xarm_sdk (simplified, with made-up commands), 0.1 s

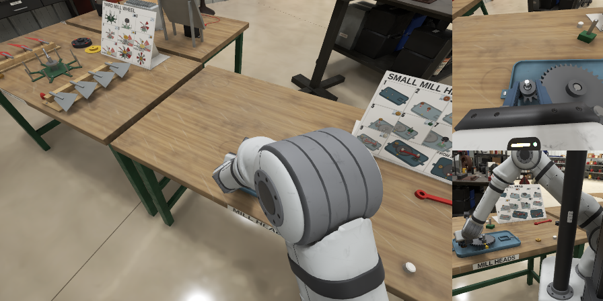R 240 641 55, 62 54 -57, 66 -75 1, 32. Base. Head 65 49. Camera -44 221 669, 28 60 -75, 91 -42 0
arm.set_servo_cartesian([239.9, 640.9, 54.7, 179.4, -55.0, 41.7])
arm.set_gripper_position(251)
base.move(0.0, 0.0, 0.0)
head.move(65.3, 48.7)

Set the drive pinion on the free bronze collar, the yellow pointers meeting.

arm.set_servo_cartesian([239.4, 640.3, 54.4, 179.4, -55.0, 41.7])
arm.set_gripper_position(343)
base.move(0.2, 0.1, 0.0)
